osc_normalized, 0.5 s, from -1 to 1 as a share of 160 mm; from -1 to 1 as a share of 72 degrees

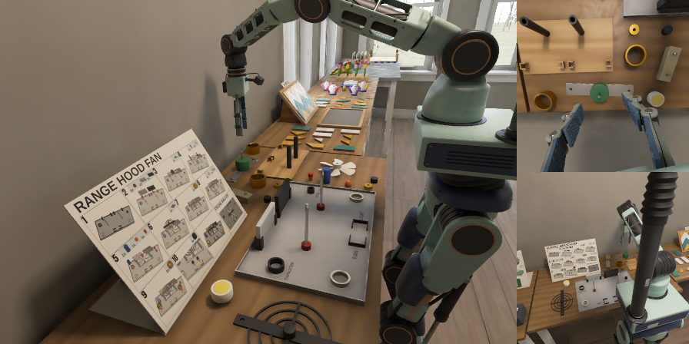R 661 -129 179, -1 0 -100, -24 97 0, 72. Base. Camera 176 883 535, 35 -83 -44, -93 -37 -5

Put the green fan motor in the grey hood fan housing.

[0.066, -0.060, -0.375, 0.001, 0.003, -0.045, -0.04, 0.000, 0.000, 0.000]
